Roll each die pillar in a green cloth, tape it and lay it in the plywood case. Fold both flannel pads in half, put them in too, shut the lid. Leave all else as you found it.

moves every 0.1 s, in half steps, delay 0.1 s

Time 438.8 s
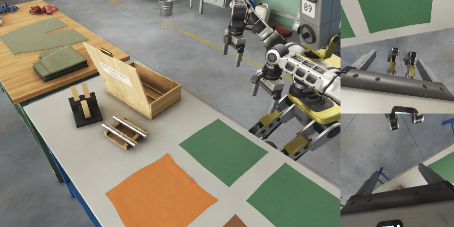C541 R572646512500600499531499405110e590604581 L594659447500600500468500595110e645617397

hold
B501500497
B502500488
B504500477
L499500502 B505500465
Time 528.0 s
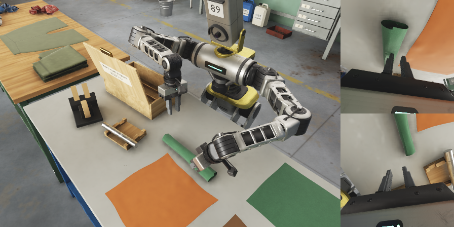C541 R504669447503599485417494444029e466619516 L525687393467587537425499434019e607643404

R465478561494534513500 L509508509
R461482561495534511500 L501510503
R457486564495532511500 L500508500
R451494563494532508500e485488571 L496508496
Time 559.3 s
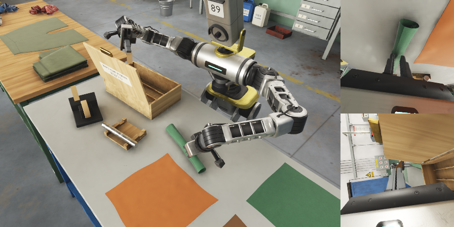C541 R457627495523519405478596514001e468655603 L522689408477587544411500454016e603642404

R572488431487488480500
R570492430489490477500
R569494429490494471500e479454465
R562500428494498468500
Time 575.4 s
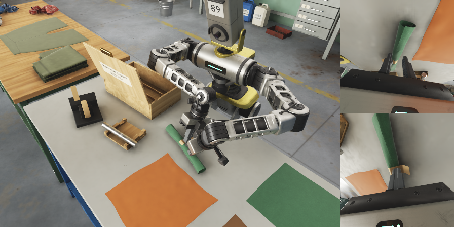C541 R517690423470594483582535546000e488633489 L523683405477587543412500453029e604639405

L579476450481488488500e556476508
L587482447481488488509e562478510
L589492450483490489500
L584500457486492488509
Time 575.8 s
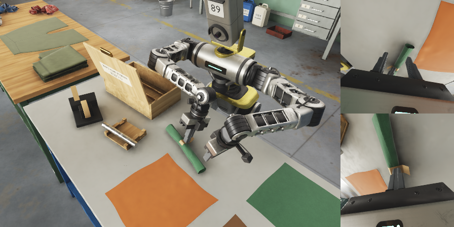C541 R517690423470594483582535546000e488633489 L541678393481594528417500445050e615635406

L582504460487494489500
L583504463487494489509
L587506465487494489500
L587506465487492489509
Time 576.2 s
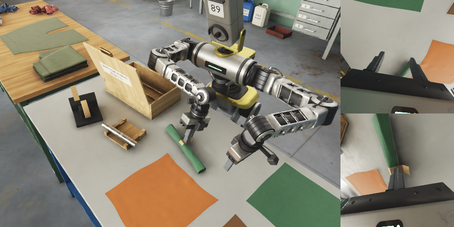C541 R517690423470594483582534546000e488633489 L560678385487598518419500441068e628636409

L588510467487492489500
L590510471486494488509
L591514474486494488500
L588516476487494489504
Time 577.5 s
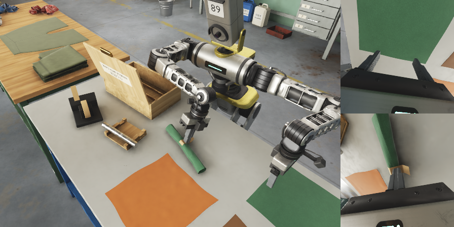C541 R517690423470594483582534546000e488633489 L594683375500600500425500434090e649645418

R489502495512500481500
R491504496512500481500
R491504496512500481500
R489504495512500481500
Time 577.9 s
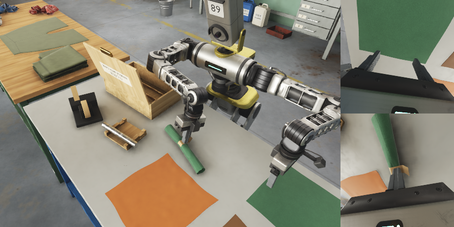C541 R515689422484598490586519548000e487636489 L593683375500600500425500434090e649645418

R489504495512500481500
R489506495510500480500
R489506495510500480500
R489506495511500483500
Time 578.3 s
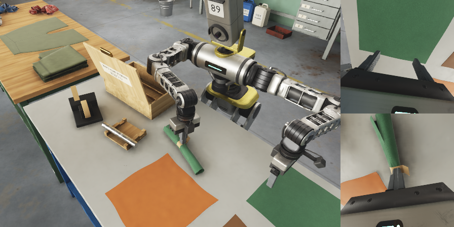C541 R513689421498600498587503549000e486639489 L593683375500600500425500434090e649645418

R491508496511500483500
R489508495512500481500
R489510495512500481500
R491510496512500481500
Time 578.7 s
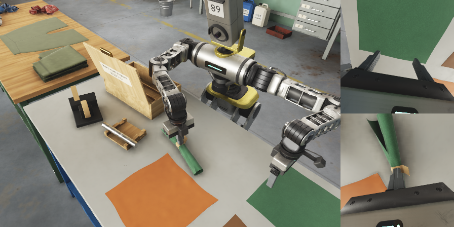C541 R511689420511599506587487548000e488642487 L593683375500600500425500434090e649645418

R491510496511500483500
R489510495510500485500
R495510497505500489500
hold
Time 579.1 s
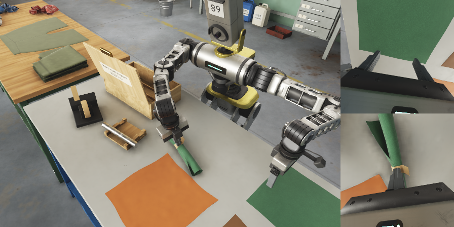C541 R509689419524596513584473547000e494644484 L593683375500600500425500434090e649645418

hold
hold
R500508500502498501513
hold
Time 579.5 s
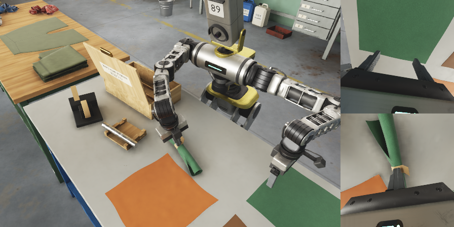C541 R509689419525596513584472547000e494644484 L593683375500600500425500434090e649645418

R501508498500500500500
hold
R500506500500500500506
hold
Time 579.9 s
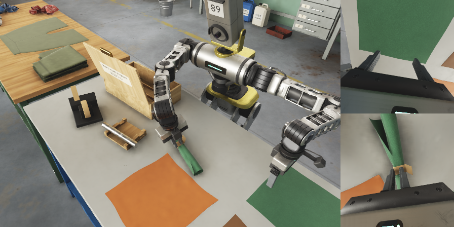C541 R509690419525596513584472547020e495644484 L593683375500600500425500434090e649645418

R500508500499500502504
R502508501498500504500
R502510501497500505504
R500512500
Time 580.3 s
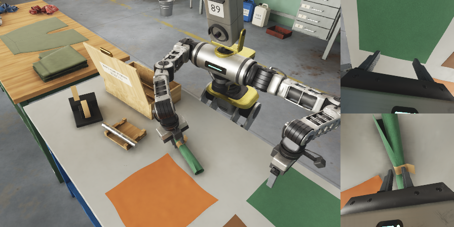C541 R509690419524596513584473547028e494645484 L593683375500600500425500434090e649645418

R498512499497500505503
R500516500496500509500
R500516500495500511500
R498520499495502511500
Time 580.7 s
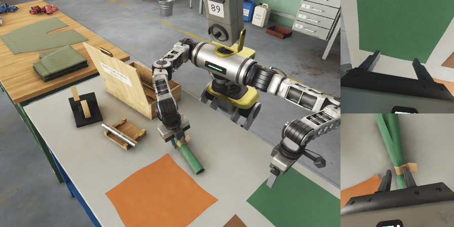C541 R510690420521597511585477548032e492644485 L593683375500600500425500434090e649644418

R498524499495502511503 L499502497
R498528499495500511500
R495530497496500512500
R493530496496500512500
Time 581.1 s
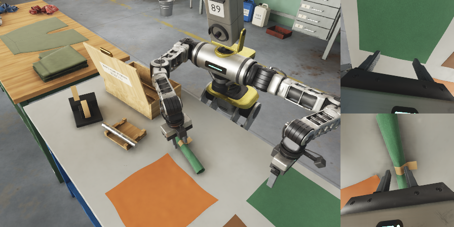C541 R511691420515599507586484549036e489644486 L594683375500600500425500434090e649644418

R495522497495500511500
R498506499494500508500
R496504498
R496504498498502504500
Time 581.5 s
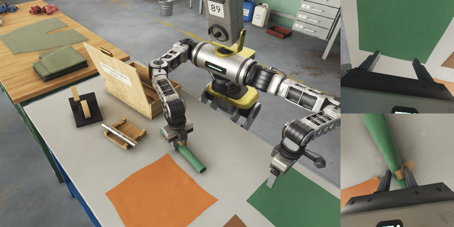C541 R510695420509599505587490549035e488645487 L593683375500600500425500434090e649645418

hold
hold
hold
R496502498500500500465
hold
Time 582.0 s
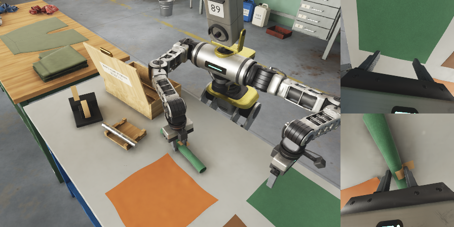C541 R510695420508600504587491549035e488645487 L593683375500600500425500434090e649644418

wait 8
R495500497
R495496497
R495490497
R495482497
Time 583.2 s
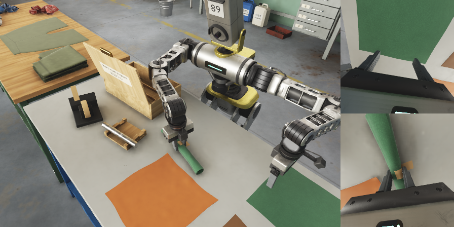C541 R511695420509599505587490549028e488645487 L593683375500600500425500434090e649645418

R495474497
R495468497
R495464497496500503500
R498462499496498504500
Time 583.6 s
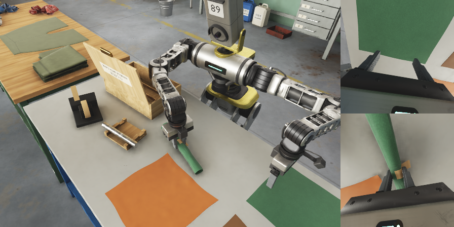C541 R510691420508600505587491549027e488644487 L593683375500600500425500434090e649645418

R501462503496498507500
R504464504497498505500e500474504
R507466508496494504500e494474508
R508474515495490506500e484482514
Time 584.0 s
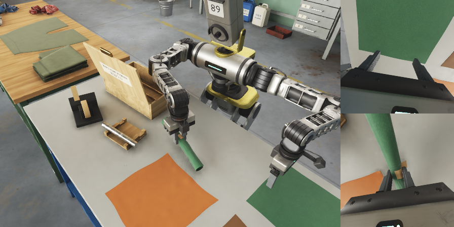C541 R510685420504600503586496550027e488639487 L593683375500600500425500434090e649644418

R514484531494488508500e473484518
R517486542494486508500e465486525
R516490544495488506500e469488522
R513492533496492503500e479490516
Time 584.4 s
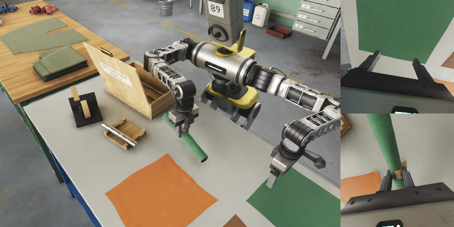C541 R513682427498600498581503558027e483636491 L593683375500600500425500434090e649645418

R506494519499496502500
hold
hold
hold
hold
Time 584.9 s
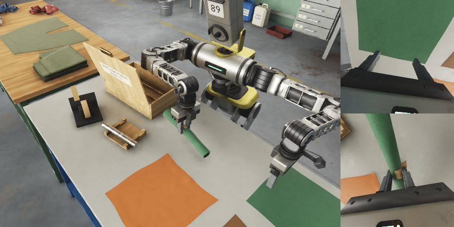C541 R514682431496600497580505560027e480635494 L593683375500600500425500434090e649645418

R502496501
R504496502
hold
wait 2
R498494499494498504500
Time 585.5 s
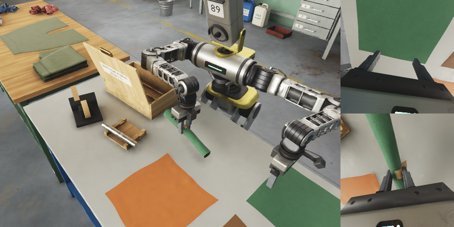C541 R515682431496600498580505560027e480635494 L593683375500600500425500434090e649645418

R494494499490498511500
R487494498484498519500
R487494498480498523500
R487494498479498525500
